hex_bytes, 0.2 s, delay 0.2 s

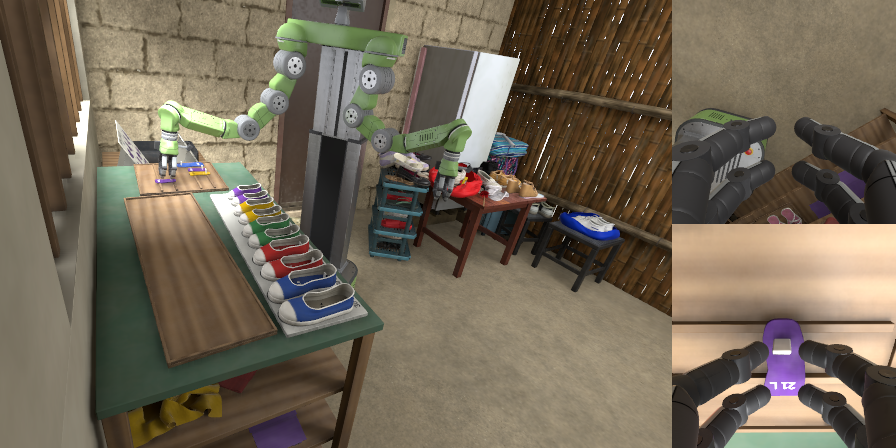R -631 591 1463, -11 99 -7, 51 0 -86, 21, tips 19 -18 146, 18 19 146, -18 18 147, -18 -19 147. L 482 490 1346, 1 100 0, -10 0 -100, 12, tips 18 15 147, 18 -14 147, -18 -14 147, -18 14 147. Base. Camera 1420, 6 44 89, 99 -13 0

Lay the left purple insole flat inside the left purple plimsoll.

8007FF805800800800F4E80082D8008007D88008007D8800800828800800800800800800800E5F800800800800800800800800800800800800800800800
